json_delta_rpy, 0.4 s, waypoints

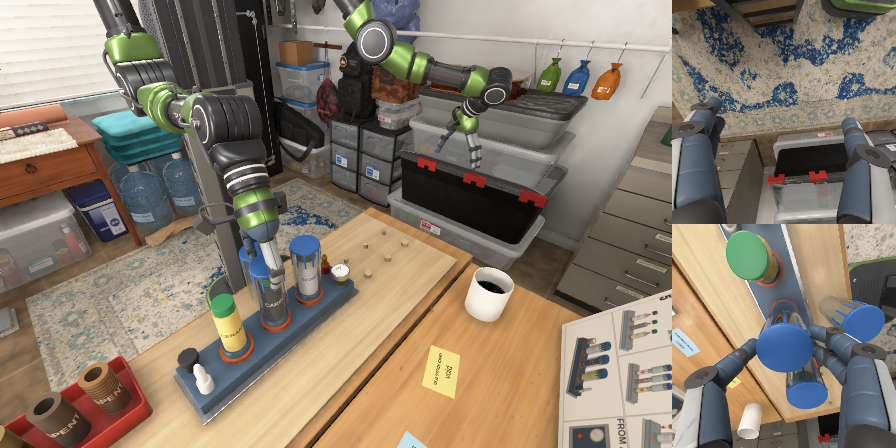R 640 -143 1023, 0 0 -100, -100 5 0, 51, tips 0 -34 146, 12 34 147, -12 33 147. L 442 593 970, 0 0 -100, -100 0 0, 126, tips 0 75 145, 12 -74 147, -12 -74 147. Base. Camera 1014 -248 1383, -68 44 -59, 55 84 -1

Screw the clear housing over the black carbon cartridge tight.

{"right": {"position": {"x": -0.6, "y": -1.8, "z": -0.6}, "rotation": {"roll": 0.1, "pitch": 0.2, "yaw": -37.7}, "grip": 0.25, "thumb": {"thumb_x": 0.0, "thumb_y": 29.6, "thumb_z": -10.3}, "index": {"index_x": 0.0, "index_y": -22.9, "index_z": -5.8}, "middle": {"middle_x": 0.0, "middle_y": -23.6, "middle_z": -6.5}}, "left": {"position": {"x": 0.1, "y": 0.1, "z": -0.1}}}
